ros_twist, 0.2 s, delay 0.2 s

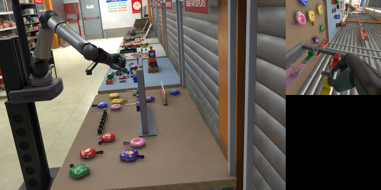R 609 -230 291, 81 0 -59, 0 100 0, 4, tips 15 33 124, 16 59 125, 7 45 62, -10 42 56, -22 41 51. Base. Camera 702 -1714 617, -1 95 -30, 100 -1 -9

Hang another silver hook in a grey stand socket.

twist: {linear: {x: 0.047, y: -0.005, z: 0.028}, angular: {x: 0.00, y: 0.00, z: 0.00}}
gripper: {position: 0.000}
thumb: {thumb_x: 0.000, thumb_y: 0.000, thumb_z: 0.000}
index: {index_x: 0.000, index_y: 0.000, index_z: 0.000}
middle: {middle_x: 0.000, middle_y: 0.000, middle_z: 0.000}
ring: {ring_x: 0.000, ring_y: 0.000, ring_z: 0.000}
little: {little_x: 0.000, little_y: 0.000, little_z: 0.000}
cmd_vel: {linear: {x: 0.000, y: 0.000}, angular: {z: 0.00}}
